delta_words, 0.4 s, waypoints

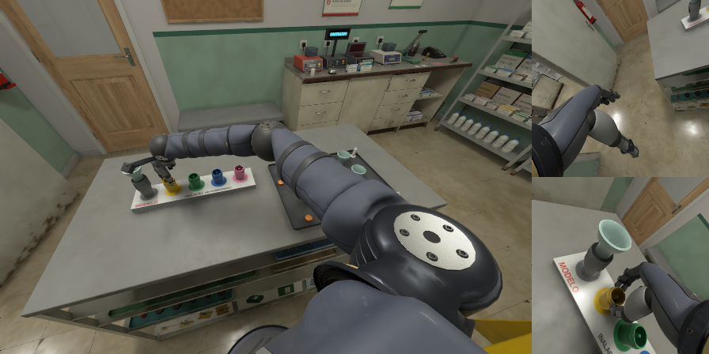R -372 505 498, 0 100 1, -71 -1 70, 32, tips 15 22 124, 24 69 125, 6 69 125, -10 43 56, -22 42 51. L -578 296 -183, 0 100 0, 65 0 -76, 96, tips 15 12 123, 21 -106 124, 4 -106 125, -13 -107 122, -28 -104 102. Base. Head -41 45. Camera 591, 0 70 71, 100 0 0

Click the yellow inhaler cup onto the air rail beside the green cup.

R right 1 down 7 close 16t503532490i498484495m499483493r500499501l501499501 L right 0 B500500500
